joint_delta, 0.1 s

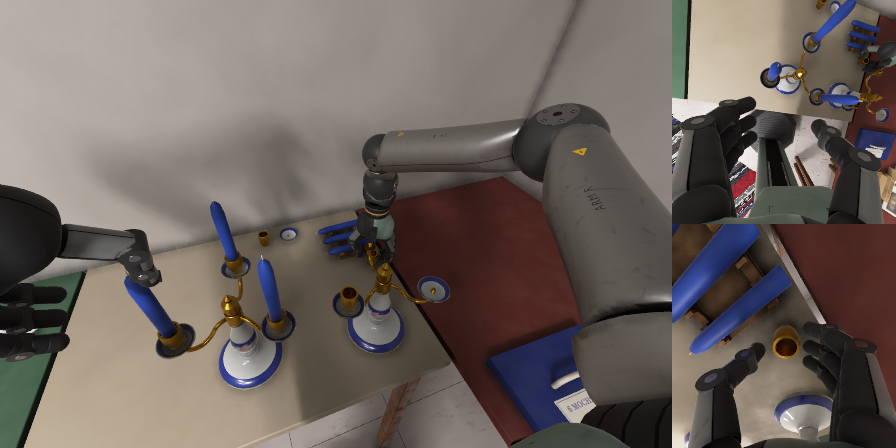R joints 103 36 -124 79 -66 16 -107, 610 -302 39, 0 1 -100, -50 -86 -1, 44, tips 0 -31 145, 23 30 147, 0 30 146, -23 30 147. L joints 156 43 -95 137 -73 43 -70, 351 120 402, 32 -13 -94, 9 -98 17, 64, tips 0 42 145, 23 -40 147, 0 -40 147, -23 -40 147. Torso joints 686. Base. Camera 134 -29 621, 71 -25 -66, -34 -94 0

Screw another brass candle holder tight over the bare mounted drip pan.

R496500500500504497501499t500501500i500500500m500500500r500500500 L500500500500500500500501t500500500i500500500m500500500r500501500 B500500500
